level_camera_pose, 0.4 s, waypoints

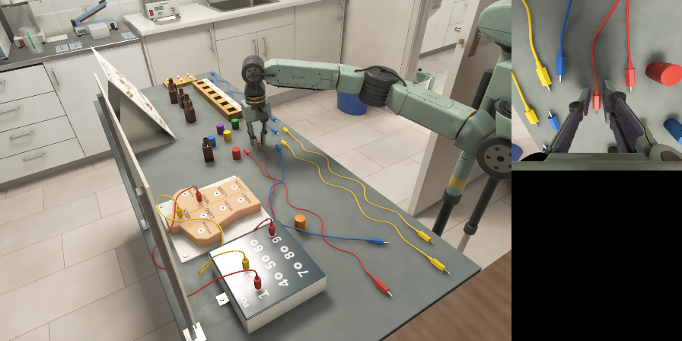R -30 593 942, 0 100 0, -95 0 -32, 20. Base. Camera 611, -4 60 80, 100 7 0
R492648486500600500405500468020 B500500500

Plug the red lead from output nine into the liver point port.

R493648486500600500405500468010
